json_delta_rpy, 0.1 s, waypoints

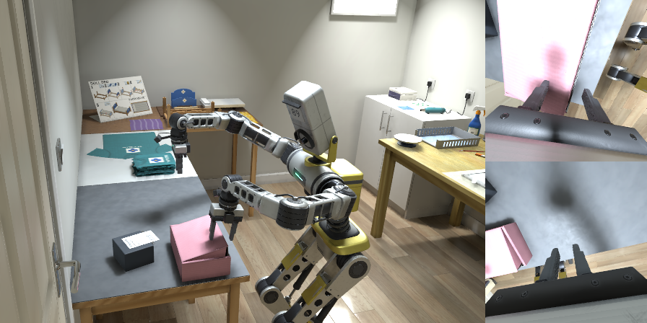R 540 -260 222, 0 0 -100, 0 -100 0, 26. L 443 113 111, 16 0 -99, -99 -2 -16, 64. Base. Camera 772 1433 955, -27 -89 -38, -96 27 4

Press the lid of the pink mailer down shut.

{"right": {"position": {"x": 0.0, "y": 0.3, "z": 0.0}, "rotation": {"roll": 0.4, "pitch": -0.2, "yaw": -0.3}}, "left": {"position": {"x": -2.3, "y": 0.0, "z": -6.9}, "rotation": {"roll": 0.0, "pitch": 5.1, "yaw": 0.2}, "grip": 0.58}, "base": {"forward": -0.1, "left": 0.0, "turn_left": 0.0}}
